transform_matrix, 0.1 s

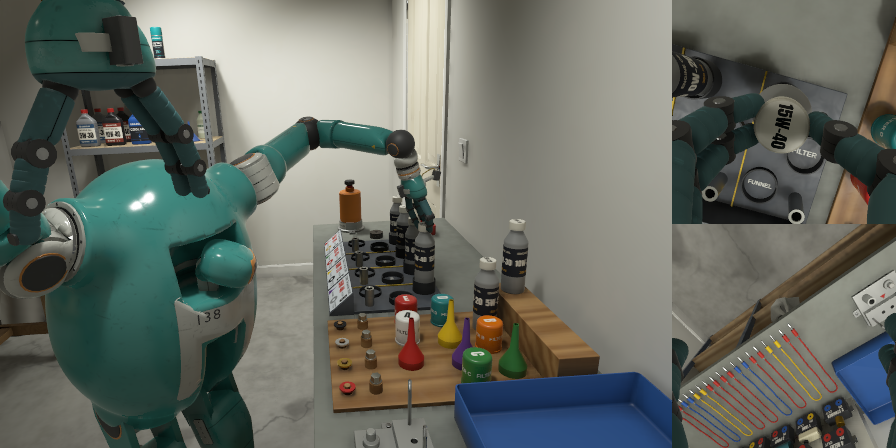R 388 -327 492, 0 0 -100, 0 100 0, 126, tips 0 -75 146, 12 74 147, -12 74 147. L 332 574 207, 20 25 -95, 72 -70 -3, 27, tips 0 22 145, 12 -21 146, -12 -23 147. Base. Camera 724 -546 572, -49 82 -29, 86 50 -4
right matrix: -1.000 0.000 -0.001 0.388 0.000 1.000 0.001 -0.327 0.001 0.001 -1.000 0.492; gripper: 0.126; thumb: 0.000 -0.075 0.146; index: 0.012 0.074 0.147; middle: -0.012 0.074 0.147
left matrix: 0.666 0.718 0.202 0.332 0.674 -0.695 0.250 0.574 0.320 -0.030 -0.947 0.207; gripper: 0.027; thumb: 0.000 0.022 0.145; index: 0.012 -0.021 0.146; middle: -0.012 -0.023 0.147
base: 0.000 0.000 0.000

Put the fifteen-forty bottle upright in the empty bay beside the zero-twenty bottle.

right matrix: -1.000 0.000 -0.001 0.388 0.000 1.000 0.002 -0.327 0.001 0.002 -1.000 0.493
left matrix: 0.665 0.718 0.205 0.332 0.675 -0.695 0.248 0.573 0.320 -0.026 -0.947 0.189; gripper: 0.012; thumb: 0.000 0.007 0.139; index: 0.012 -0.009 0.142; middle: -0.012 -0.010 0.143
